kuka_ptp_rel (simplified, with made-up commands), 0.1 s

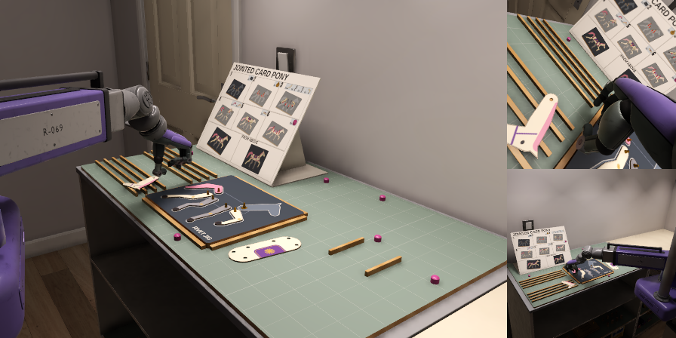R joints -50 86 45 -16 -51 28, 481 473 51, 1 2 -100, 88 47 2, 18, tips 17 22 105, 17 74 105, 6 36 86, -9 32 78, -18 32 70. Torso joints 697. Base. Camera 206 -639 452, 39 86 -33, 91 -41 0

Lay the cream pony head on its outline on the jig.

PTP_REL {A1 -1.70, A2 0.08, A3 6.8, A4 -3.68, A5 -3.65, A6 8.36}
